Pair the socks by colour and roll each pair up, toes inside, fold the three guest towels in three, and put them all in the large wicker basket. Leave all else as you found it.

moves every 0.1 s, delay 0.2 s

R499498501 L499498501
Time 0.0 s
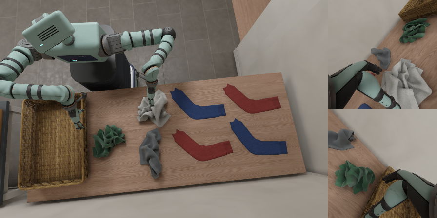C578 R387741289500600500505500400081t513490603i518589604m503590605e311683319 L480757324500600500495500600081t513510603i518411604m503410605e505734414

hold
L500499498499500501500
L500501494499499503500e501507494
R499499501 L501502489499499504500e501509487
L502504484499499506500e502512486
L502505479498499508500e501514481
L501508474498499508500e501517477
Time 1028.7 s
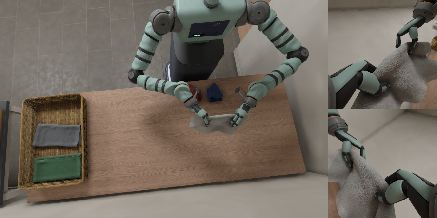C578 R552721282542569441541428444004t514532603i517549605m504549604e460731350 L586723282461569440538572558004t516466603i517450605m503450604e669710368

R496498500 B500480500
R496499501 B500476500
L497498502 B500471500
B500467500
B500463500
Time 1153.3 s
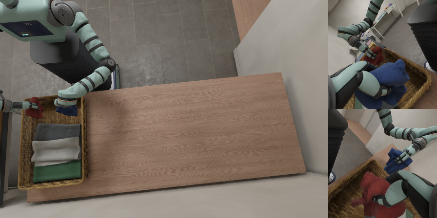C578 R314749306500600500600500508014t512525605i517551606m504552605e232718342 L364740309500600499600501506013t513474604i518449605m504447605e421728364

R502523502
R501523502
R501522501500500501500
R501520501
R500519501
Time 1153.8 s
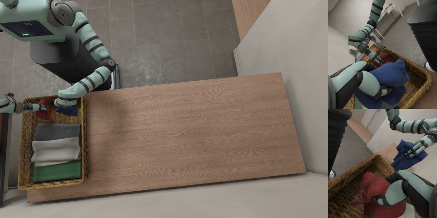C578 R316763306500600500600500508014t512525605i517551606m504552605e235726344 L364740309500600499600501506013t513474604i518449605m504447605e421728364

R499515501499500501500
R497512501499500502500
R493510501500500502500
R489509500500500502500
R487508500499500502500
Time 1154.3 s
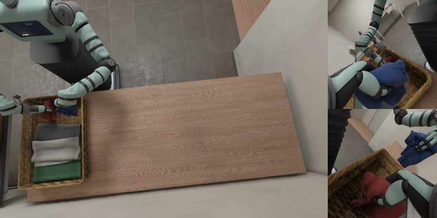C578 R315773306497600500600503508014t512525605i517551606m504552605e235730346 L364740309499600499600501506013t513474604i518449605m504447605e421728364

R487508500499500502500
R487508500500500503500
R488508500500500503500
R489508500500500503500
R489508500500500503500
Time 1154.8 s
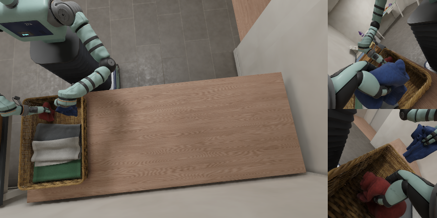C578 R308778306493600499599507508014t512525605i517551606m504552605e232731348 L364740309500600499600501506013t513474604i518449605m504447605e421728364

R488507500499500503500
R488505500
R490504500500500502500
R491504500500500503500
R494505500500500504500
